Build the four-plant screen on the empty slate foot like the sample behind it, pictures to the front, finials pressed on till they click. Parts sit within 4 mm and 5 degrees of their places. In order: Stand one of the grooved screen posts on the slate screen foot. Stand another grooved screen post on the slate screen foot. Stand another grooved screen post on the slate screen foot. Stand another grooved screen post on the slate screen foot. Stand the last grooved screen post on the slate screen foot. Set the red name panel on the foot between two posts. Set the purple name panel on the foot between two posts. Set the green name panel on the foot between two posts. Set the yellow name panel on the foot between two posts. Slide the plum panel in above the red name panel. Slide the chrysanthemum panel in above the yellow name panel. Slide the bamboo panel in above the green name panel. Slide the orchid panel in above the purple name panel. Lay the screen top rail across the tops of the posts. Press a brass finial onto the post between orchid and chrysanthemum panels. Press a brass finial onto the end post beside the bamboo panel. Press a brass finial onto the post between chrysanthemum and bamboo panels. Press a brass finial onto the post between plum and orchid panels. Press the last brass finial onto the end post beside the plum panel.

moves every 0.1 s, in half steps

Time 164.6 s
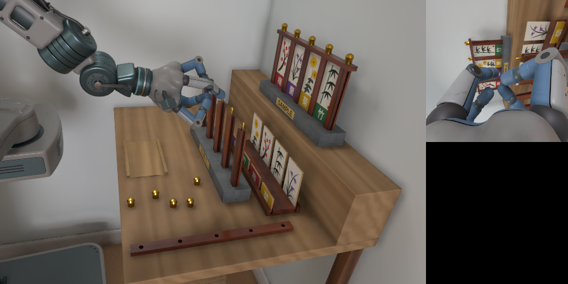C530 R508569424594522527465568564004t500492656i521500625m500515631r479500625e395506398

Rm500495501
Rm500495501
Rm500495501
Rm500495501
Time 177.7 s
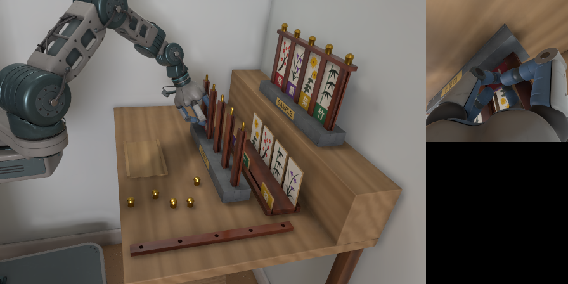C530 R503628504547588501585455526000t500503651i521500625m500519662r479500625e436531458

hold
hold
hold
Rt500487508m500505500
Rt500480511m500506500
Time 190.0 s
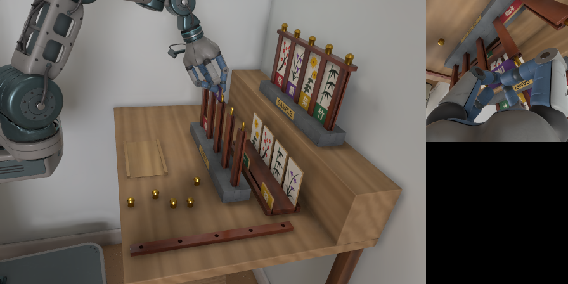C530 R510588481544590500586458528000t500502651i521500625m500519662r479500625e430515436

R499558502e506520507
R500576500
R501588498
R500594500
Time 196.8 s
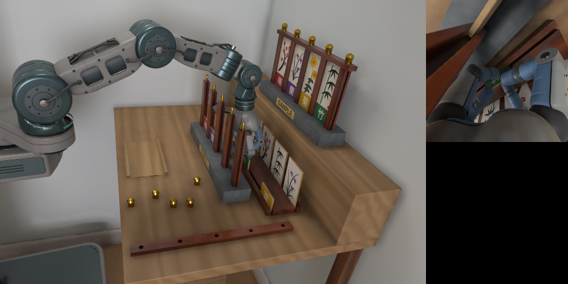C530 R535635467507600494597494522015t500492657i521500625m500526657r479500625e468547444

Rt500508495m500494501
hold
hold
Rm500494500
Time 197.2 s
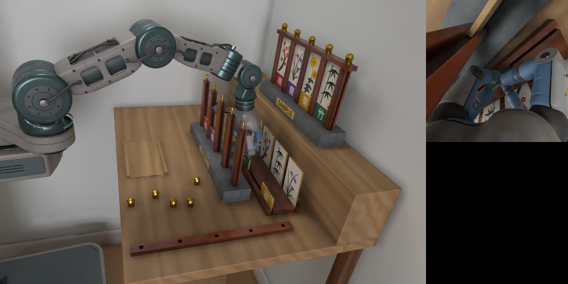C530 R535635467507600494597494522003t500499653i521500625m500521658r479500625e468547444

Rm500494500
Rt500502499
Rt500503498m500494500
Rt500504497
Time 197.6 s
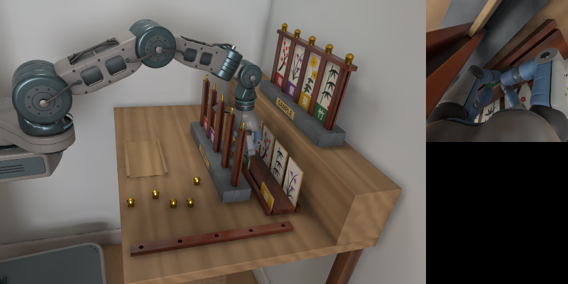C530 R535635467507600494597494522001t500499653i521500625m500519660r479500625e468547444

Rt500505496m500493499
Rt500505496m500492498
hold
hold
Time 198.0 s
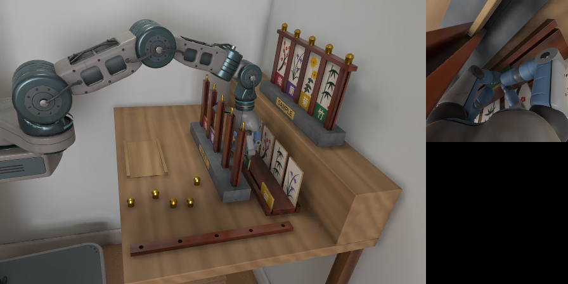C530 R535635467507600494597494522000t500501651i521500625m500519662r479500625e468547444

R500492500
R500482500
R500462500
R498446499
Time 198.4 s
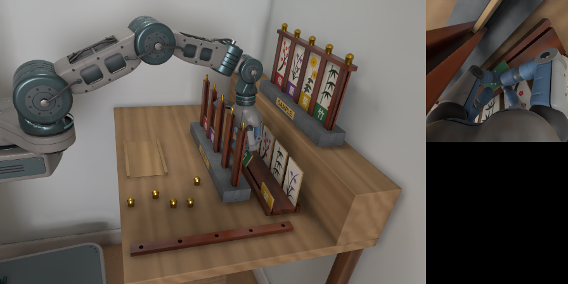C530 R535630467507600494597494522000t500502650i521500625m500519661r479500625e467545444

R498430499
R499418497501500498500
R498408490502498496500
R493404482503498493500
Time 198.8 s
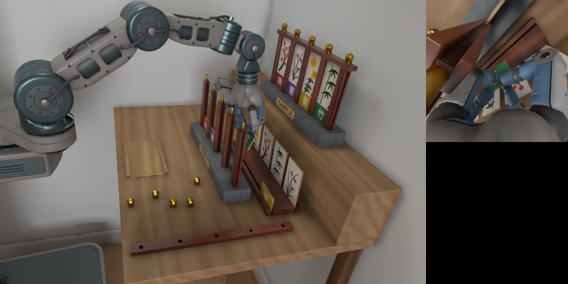C530 R535612466510599496597492523000t500502650i521500625m500519661r479500625e464537442

R487402475504498486500e457450468
R483402469504498482500e442448459
R477404459505496478500e432448446
R473408453506496476500e421446437
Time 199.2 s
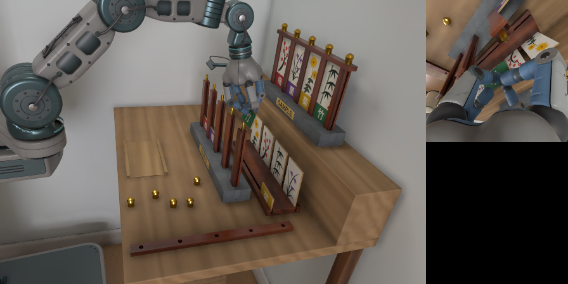C530 R531592459524597499594477525000t500502650i521500625m500519661r479500625e452526434

R466418443506496476500e414442433
R462430437506496476500e409450429
R462450437507498479500
R463466440505498483500
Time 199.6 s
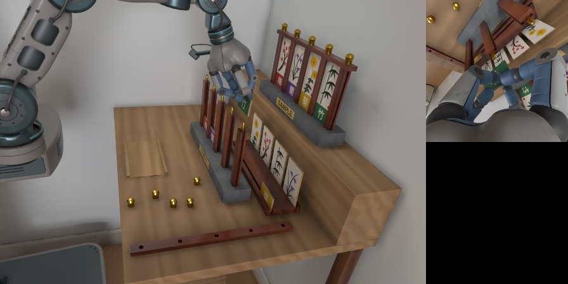C530 R524578446540592504588461525000t500502650i521500625m500519661r479500625e433516419

R470484458502498490500
R478496481502498495500
R490502493
hold
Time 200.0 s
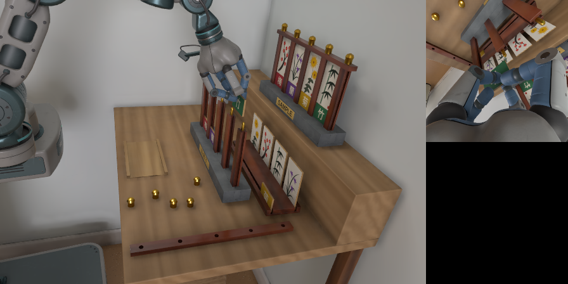C530 R520577442544590506586456525000t500502650i521500625m500518661r479500625e424513414

hold
hold
R499500497
R499504497
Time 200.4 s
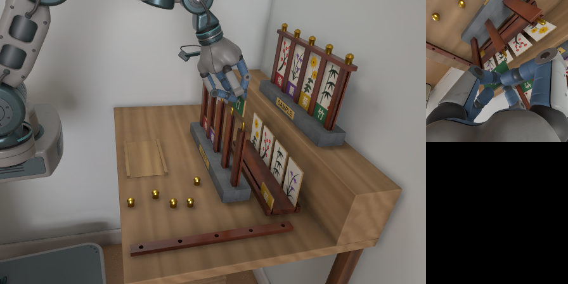C530 R520577442543590506587457525000t500502650i521500625m500518661r479500625e425513413

R502510496504502502500
R502516496
R502524496
R500526500501500498500
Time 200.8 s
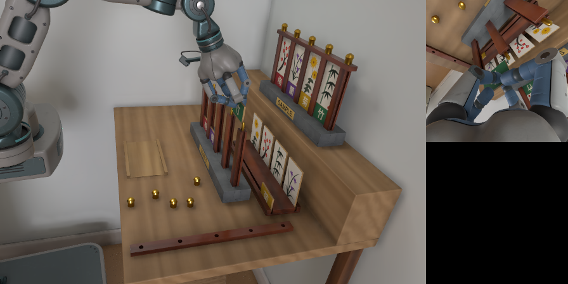C530 R520581441543590507587457524000t500502650i521500625m500518661r479500625e425513413

R499524502
R500520500
R500516500
R500514500
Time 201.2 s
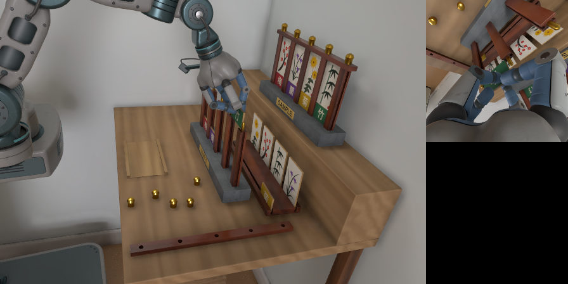C530 R520585441543590507587456524000t500502650i521500625m500518661r479500625e425514413

R500514500
R500510500
hold
hold
hold
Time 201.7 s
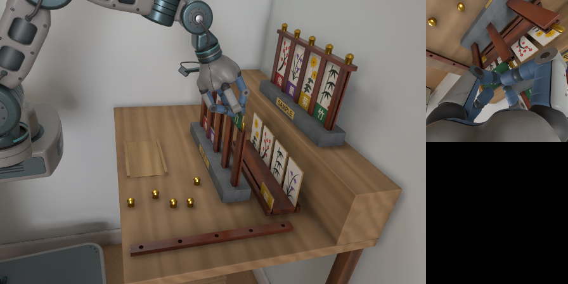C530 R520587441543590507587456524000t500502650i521500625m500518661r479500625e426514413

R499514502
R499532502501498498500
R499556502502498496500
R500576500502500495500
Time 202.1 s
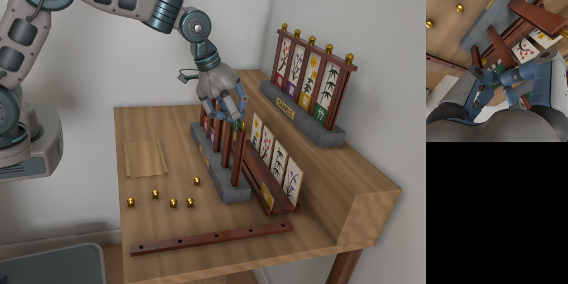C530 R520593442544589508586455524000t500502650i521500625m500519661r479500625e426515413

R498590499
R498594499
R500594500e527532508
R500592500e527534508
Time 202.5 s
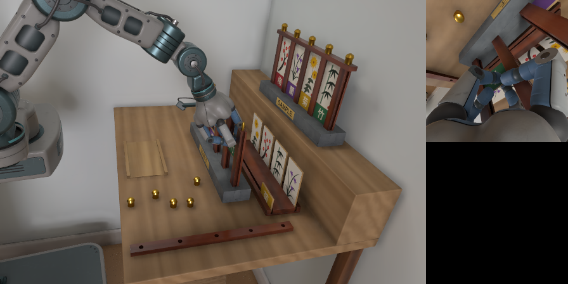C530 R520613442546589508585454524000t500502650i521500625m500518661r479500625e431520415

R499578497e525532507
R498562499e521524507
R498542499
R500524500
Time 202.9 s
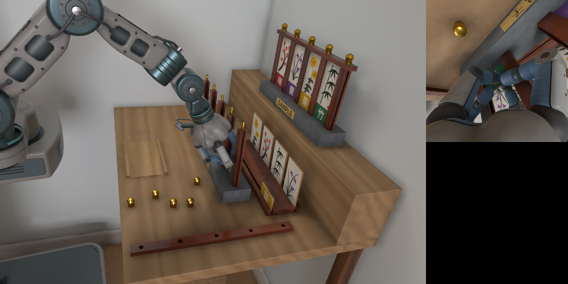C530 R520627441546589508585454524000t500502650i521500625m500518661r479500625e436526417

R500510500
hold
hold
hold
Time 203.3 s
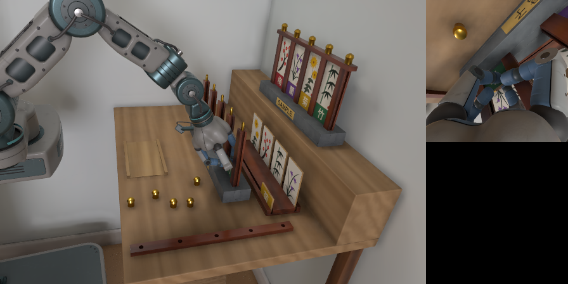C530 R520628441546588508585453524000t500502650i521500625m500519661r479500625e436526417

Rt500485509m500507500
Rt500478511m500506500
Rt500477511
Rt500493503m500505499
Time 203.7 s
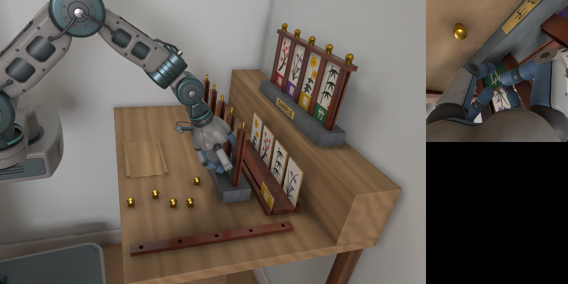C530 R520628441546588508585454524025t500480661i521500625m500524661r479500625e436526417

Rt500506498m500505499
Rt500511496m500505499
Rt500509496m500502499
Rm500500498
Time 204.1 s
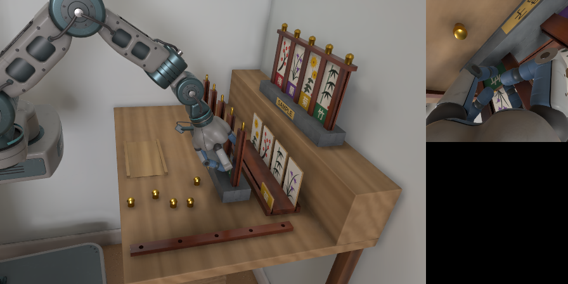C530 R520628441546588508585454524019t500490657i521500625m500528660r479500625e436526417

Rm500498498
Rt500501500m500498498
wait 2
R500490500
R500476500
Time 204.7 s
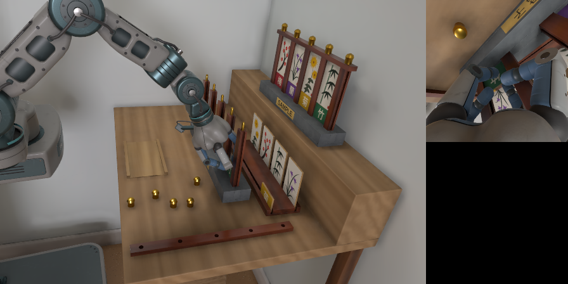C530 R520626441546589508585454524015t500492657i521500625m500526658r479500625e436526417

R497452497
R496430494
R494410489501500503500
R498398486501502507500
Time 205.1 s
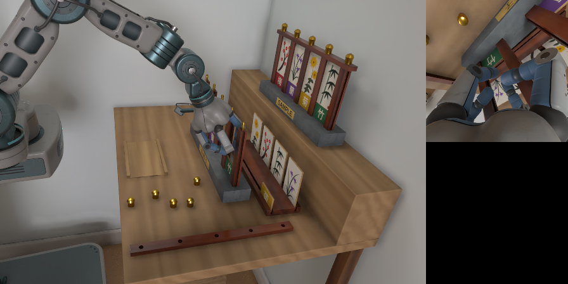C530 R519611440545589509586454523015t500492657i521500625m500526658r479500625e431520414

R509394484500502509500
R522396486499502508500
R543406486499500508500
R563420486500502509500
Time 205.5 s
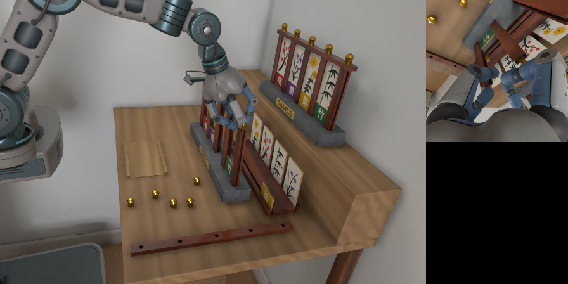C530 R525590436540591508589459522015t500492657i521500625m500526658r479500625e430516412

R581450479500502509500
R589478472500502509500e590544505
R582514458499500506500
R570546446500500504500
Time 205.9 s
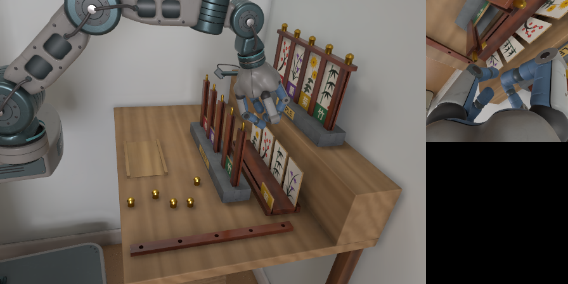C530 R542588429534594508591465522015t500492657i521500625m500526658r479500625e447523413

R548570440
R529584443500502500500
R512592448
R503596460
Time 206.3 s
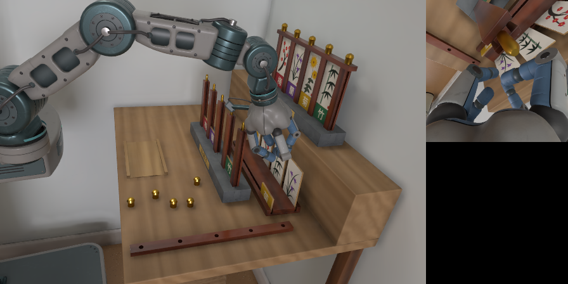C530 R547606418533594508592466521015t500492657i521500625m500526658r479500625e455531408

R499596478
R496590489e510536491
R497578497
R499564497500500500500
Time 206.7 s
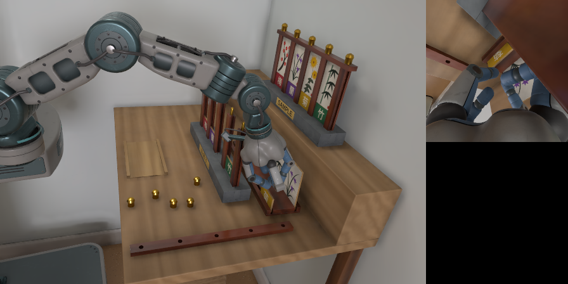C530 R547623415533594508592466521015t500492657i521500625m500526658r479500625e457538406

R499546502
R499530502
hold
R499502497
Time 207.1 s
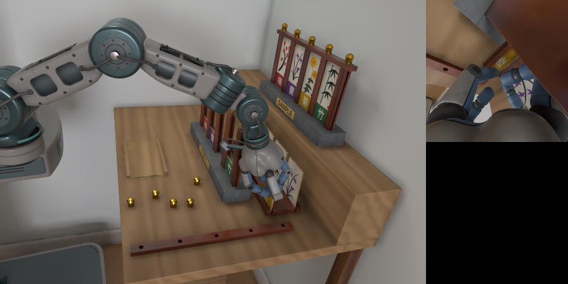C530 R547629416533594508592466521015t500492657i521500625m500526658r479500625e459541406

hold
R500500500
hold
R500504500
R500512500
R500522500
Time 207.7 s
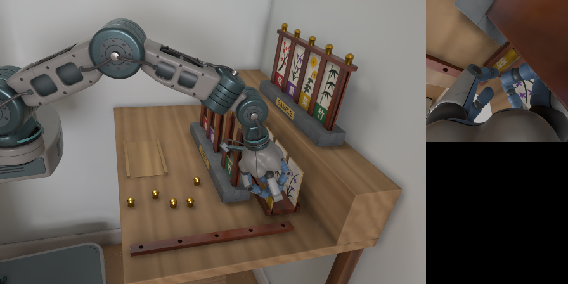C530 R547630415533594508592466521015t500492657i521500625m500526658r479500625e459541406

R499528502498500499500
R499528502
R499522502
R500512500
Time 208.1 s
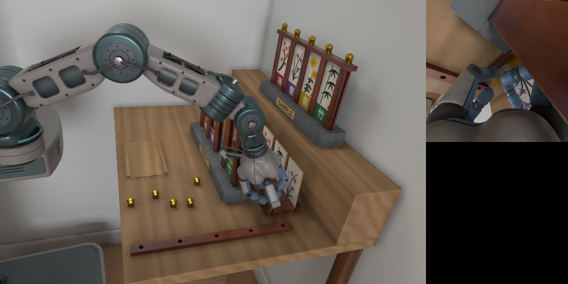C530 R547635416533594507592466521015t500492657i521500625m500526658r479500625e460543407

hold
hold
hold
Rt500501499m500494501
Rt500511493
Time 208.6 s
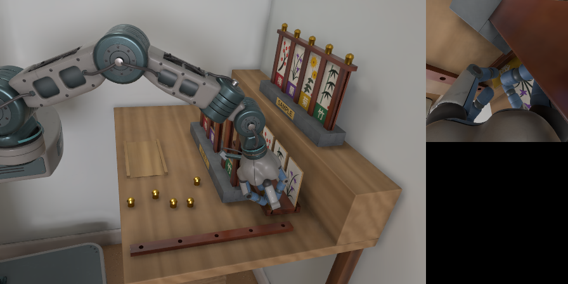C530 R547636416533594507592466521014t500492657i521500625m500525658r479500625e460543407

Rt500510494
Rt500506497m500494500
Rm500494500
Rt500499500
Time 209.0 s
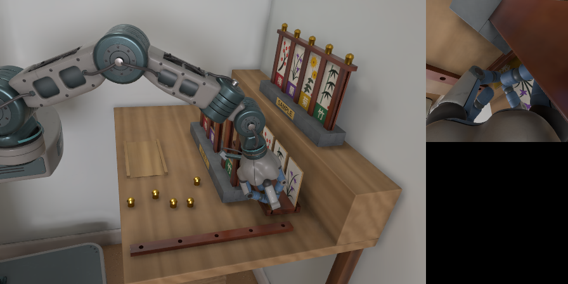C530 R547636416533594507592466521001t500500652i521500625m500520660r479500625e460543406

Rm500494500
Rm500494499
Rm500493499
Rt500501499
